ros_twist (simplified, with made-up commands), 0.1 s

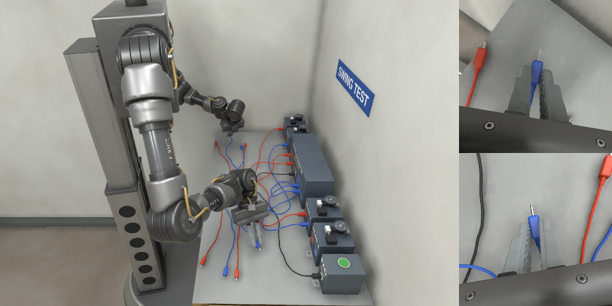R 324 -360 822, 11 -49 -87, -98 -22 0, 11. L 362 323 837, -8 49 -87, 98 18 2, 11. Base. Camera 147 -963 1590, 13 82 -56, 98 -18 -3

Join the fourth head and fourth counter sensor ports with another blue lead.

right_twist: {linear: {x: 0.038, y: -0.015, z: 0.062}, angular: {x: 0.00, y: -0.01, z: 0.38}}
right_gripper: {position: 0.000}
left_twist: {linear: {x: 0.134, y: -0.176, z: 0.021}, angular: {x: 0.04, y: -0.13, z: -0.40}}
left_gripper: {position: 0.000}
cmd_vel: {linear: {x: 0.000, y: 0.000}, angular: {z: 0.00}}
